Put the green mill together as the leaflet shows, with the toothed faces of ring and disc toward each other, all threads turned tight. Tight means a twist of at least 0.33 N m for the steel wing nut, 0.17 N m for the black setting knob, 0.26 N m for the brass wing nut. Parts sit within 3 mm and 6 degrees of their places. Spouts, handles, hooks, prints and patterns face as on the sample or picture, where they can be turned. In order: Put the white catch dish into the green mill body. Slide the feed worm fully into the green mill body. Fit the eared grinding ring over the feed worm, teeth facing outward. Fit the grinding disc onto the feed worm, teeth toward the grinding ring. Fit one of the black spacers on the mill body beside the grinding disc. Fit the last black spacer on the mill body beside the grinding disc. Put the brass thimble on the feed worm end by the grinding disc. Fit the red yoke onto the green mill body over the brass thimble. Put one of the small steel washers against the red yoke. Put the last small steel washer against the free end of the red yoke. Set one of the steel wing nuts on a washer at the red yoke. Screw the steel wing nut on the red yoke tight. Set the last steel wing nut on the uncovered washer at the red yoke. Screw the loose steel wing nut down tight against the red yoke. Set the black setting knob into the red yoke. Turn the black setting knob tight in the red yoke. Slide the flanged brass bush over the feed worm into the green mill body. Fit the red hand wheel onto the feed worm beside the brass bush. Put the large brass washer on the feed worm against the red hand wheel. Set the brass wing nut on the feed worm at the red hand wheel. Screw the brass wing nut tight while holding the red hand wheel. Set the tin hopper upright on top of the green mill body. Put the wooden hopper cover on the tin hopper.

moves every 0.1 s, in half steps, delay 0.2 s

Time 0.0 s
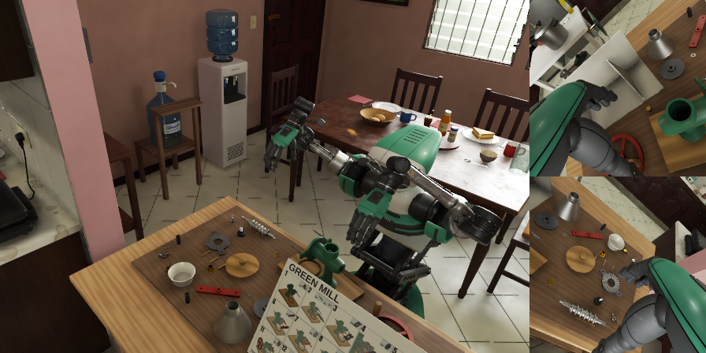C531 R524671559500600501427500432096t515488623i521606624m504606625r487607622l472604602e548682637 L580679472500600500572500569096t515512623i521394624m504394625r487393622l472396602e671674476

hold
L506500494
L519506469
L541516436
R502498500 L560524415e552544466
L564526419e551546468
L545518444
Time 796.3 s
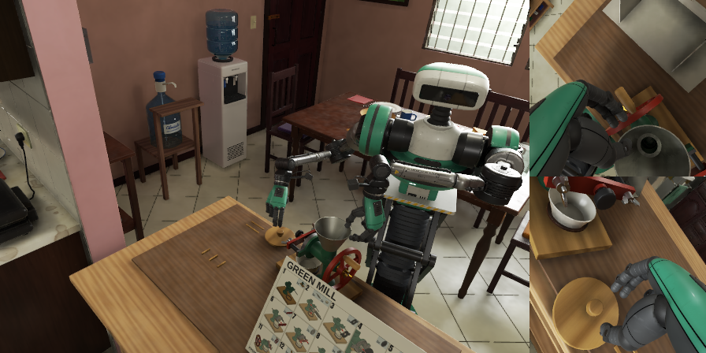C531 R524733547500600500473500404044t515518624i523576625m506576625r490540566l478539560e590693626 L572679470459583538456446571022t515472624i524435626m506435625r490460566l478461559e665633469

R506552494
R502536498
R500518500
R500506500
hold
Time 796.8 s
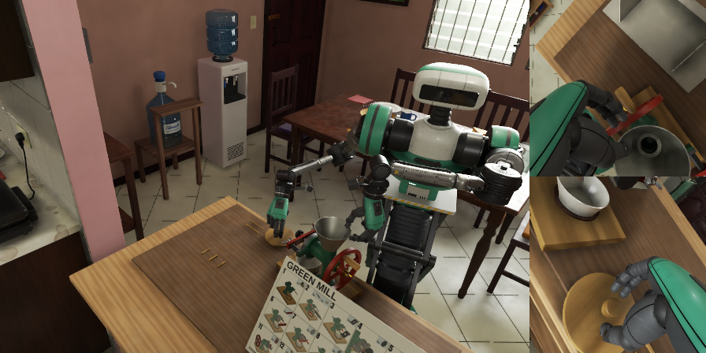C531 R525743545500600500473500404044t515518624i523576625m506576625r490540566l478539560e591695624 L572679470459583538456446571022t515472624i524435626m506435625r490460566l478461559e665633469

hold
Rt500503500i500498500m500498500
Rt500505500i500496500m500496500
Rt500505500
Rt500504500i500496500m500496500
Rt500504500i500496500m500496500
Ri500496500m501496500
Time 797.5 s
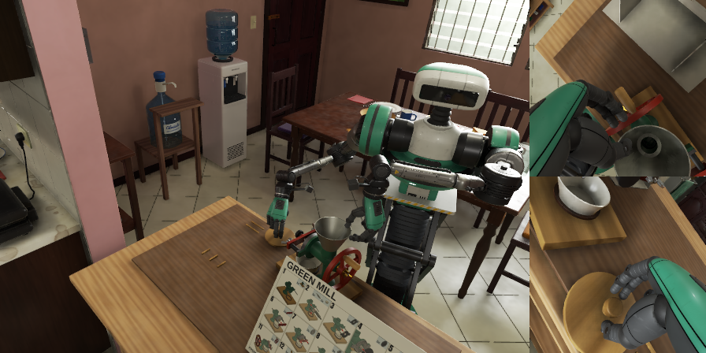C531 R525743545500600500473500404034t515523624i523572625m506572625r490540566l478539560e592695624 L572679470459583538456446571022t515472624i524435626m506435625r490460566l478461559e665633469

Rt500503500i501496500m501496500
Rt500504500i501496500m500496500
Ri500496500m500496500
Rt500504500i500496500m500496500
Rt500501500i500496500m500496500
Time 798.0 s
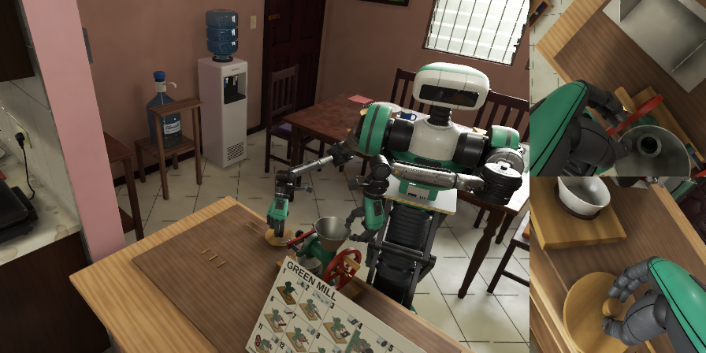C531 R525743545500600500473500404024t515527624i524566625m506566625r490540566l478539560e592695624 L572679470459583538456446571022t515472624i524435626m506435625r490460566l478461559e665633469

Ri499500500m499500500
Rt500509498i499497499m500497499r500500499l500500499
Rt501518495i499494498m500494497r500500497l501500497
Rt502522493i499491497m500491496
Rt502520493i499491497m499490496r500500497l501501497
Rt502520493i498489497m499489496r500500497l501501497
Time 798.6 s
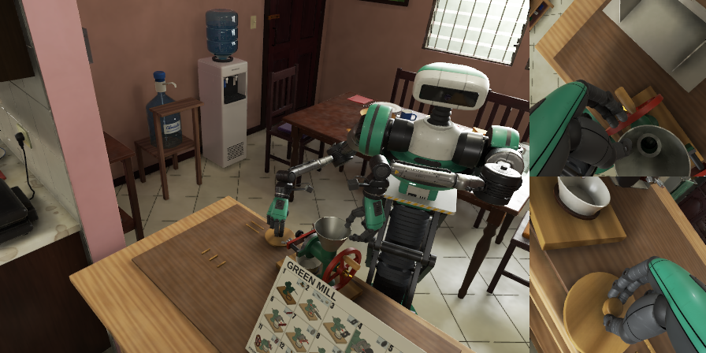C531 R525743545500600500473500404019t515530624i524564625m506564625r490540563l479539557e592695624 L572679470459583538456446571022t515472624i524435626m506435625r490460566l478461559e665633469

hold
Rr500500497l500500498
R500498500
R500492500i499490497m500490496r500501497l500500498
R500482500
R500478500
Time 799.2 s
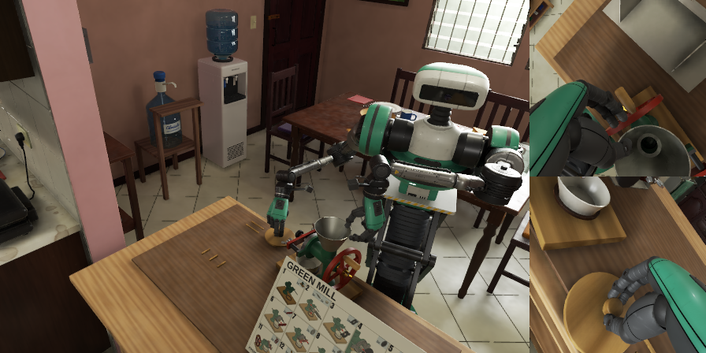C531 R525743545500600499473499404018t515530624i523563625m506564625r490540559l479540553e591695624 L572679470459583538456446571022t515472624i524435626m506435625r490460566l478461559e665633469

R502476500r499501499l500501499
R502472500
R500466500
R500460500r500501499l500501499
R500460500
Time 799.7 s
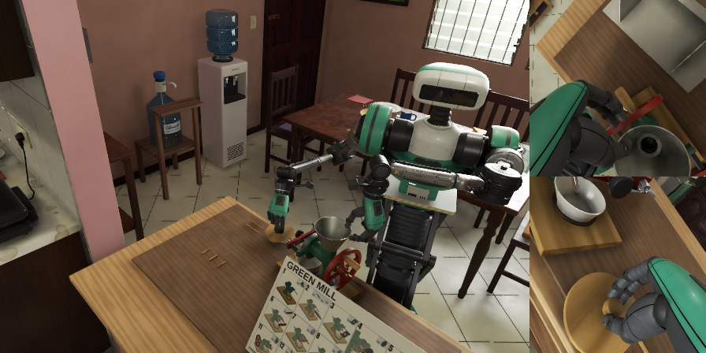C531 R525736545500600500473499404018t515530624i524563625m506564625r490542557l478541552e590694625 L572679470459583538456446571022t515472624i524435626m506435625r490460566l478461559e665633469

R502474500502498498500
hold
R500498500500500500500
hold
hold
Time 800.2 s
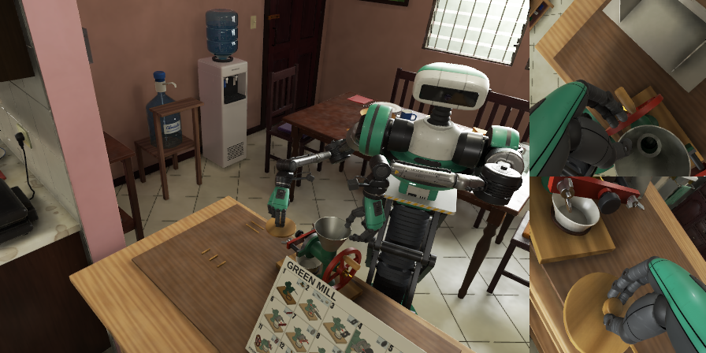C531 R525731545500600500474500404018t515530624i524563625m506564625r490542556l478542551e589693626 L572679470459583538456446571022t515472624i524435626m506435625r490460566l478461559e665633469

R502476496 L517500483498496500500
R504450494500498500500 L536500464498490500500
R508420490500496500500 L555500443500484500500e555498469
R509402486500496500500e460482502 L567498433502480500500e563496469
R509388484500496500500 L575498426500480500500e569498469
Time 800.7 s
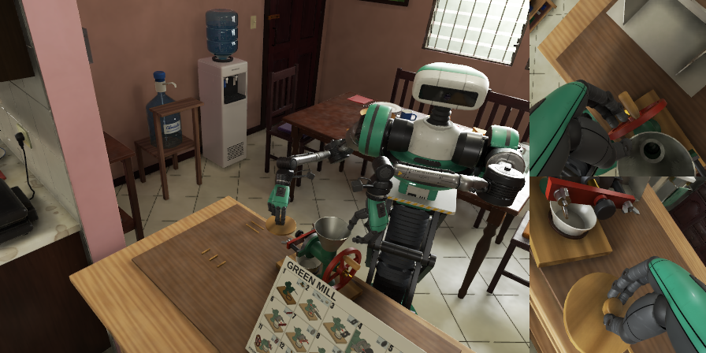C531 R525722545500600500475500403018t515530624i524563625m506564625r490542556l478542551e586692626 L578679463457583534451446569022t515472624i524435626m506435625r490460566l478461559e671633466

R509384486500494500500 L575496426500480500500e569500473
R509388488 L575502426500478500500e569504477
R509388484500496500500t501520494r500501499 L575500424500478500500e563504481
R509386480500494500500 L575498424500480498500e559504485
R515392473502492500500e421458474 L575500424500480498500e558502489
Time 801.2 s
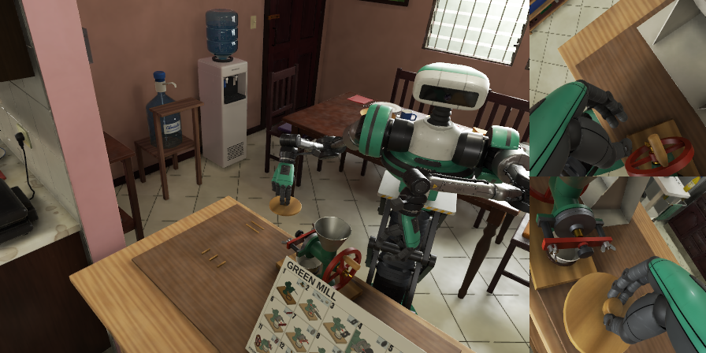C531 R527696541500600499478499402018t515530624i524563625m506564625r490542556l478542551e572686624 L595679446451583527440446559022t515472624i524435626m506435625r490460566l478461559e689633459

R528412453502492498500 L575502424500478500500e556504491
R541432430500490500500 L574494422500478500500e554498495
R552466413500488500500 L577502424500478500500e548504496
R556486405498486500500 L575500424500478500500e542500498
R557498401498486498500 L575500424500478500500
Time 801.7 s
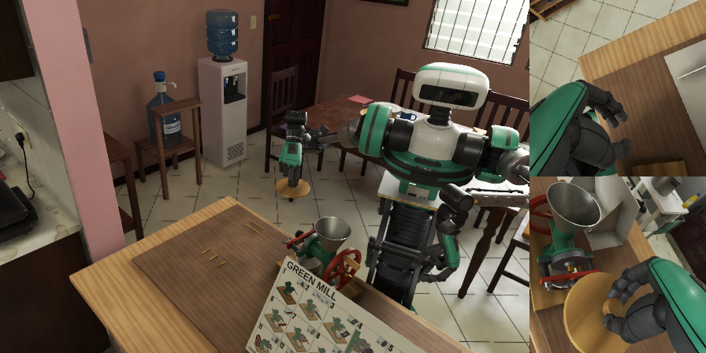C531 R534673529500600500486500401018t515530624i524563625m506564625r490543556l478542551e552673616 L615679426447583517430446547022t515472624i524435626m506435625r490460566l478461559e703634457

R557502401498488498500 L575498424500478500500
R557504401498488500500 L573502427500480498500
R557502401496486500500 L569500431500480498500
R557502401496484498500 L557498441500482500500
R554500407498484498500 L544498456500486500500
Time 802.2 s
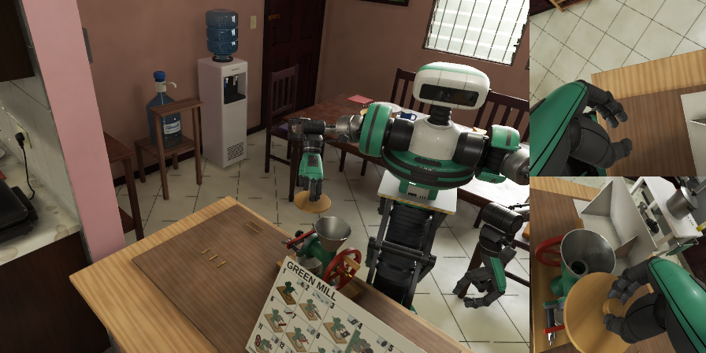C531 R551672501500600500499500400018t515530624i524563625m506564625r490543556l478542551e538650604 L636679404445583506422446531022t515472624i524435626m506435625r490460566l478461559e712635457

R544500424498484500500e487400433 L525500475
R533500444496486500500e496440448 L510500492e504494500
R517502471496490498500e499476474
R504498492
hold
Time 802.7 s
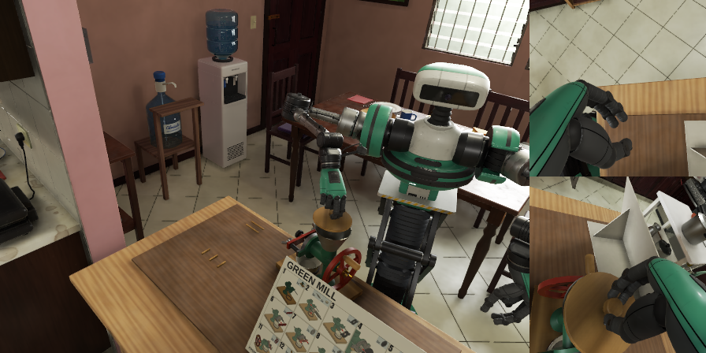C531 R561672484500600500511500401018t515530624i524563625m506564625r490543556l478542551e534627589 L642679398445583503420446526022t515472624i524435626m506435625r490460566l478461559e713634457

hold
R498510500498502500500
R498522500498504500500
R498526500
R500524502500502498500
